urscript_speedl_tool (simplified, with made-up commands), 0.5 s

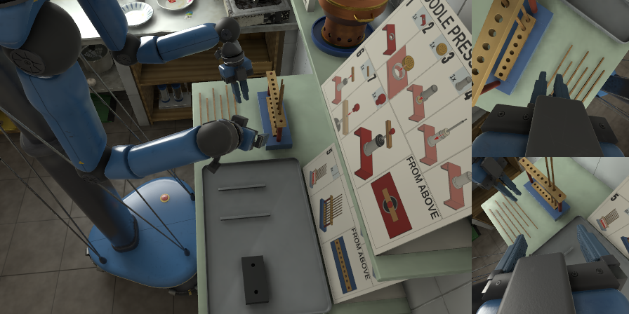R 16 741 580, 32 70 63, 89 -1 -45, 94. L 3 853 813, 18 93 -32, -90 2 -44, 17. Base. Camera 978, -2 83 56, 100 2 0

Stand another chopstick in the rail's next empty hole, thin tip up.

right: speedl(in_tool([0.000, 0.000, 0.000, 0.00, 0.00, 0.00]), a=5)
right: rq_move(0)
left: speedl(in_tool([-0.065, 0.002, 0.031, -0.03, -0.63, 0.33]), a=5)
left: rq_move(210)
set_base([0.000, 0.000, 0.000])
